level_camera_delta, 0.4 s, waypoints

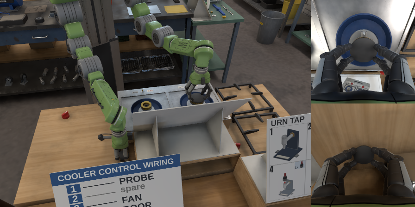R -156 860 621, 0 100 0, -8 0 100, 34, tips 18 -23 147, 18 27 146, -18 27 146, -18 -24 147. L 204 730 878, 1 100 0, 98 -1 17, 49, tips 19 32 146, 18 -33 147, -18 -32 147, -18 35 147. Base. Camera 880, 0 66 75, 100 1 0

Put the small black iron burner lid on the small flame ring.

R500501500501501500485t500498500i500494500m500501500r500498499 L500501500500500500486t499484496i500526493m500525493r500474493 B500500499
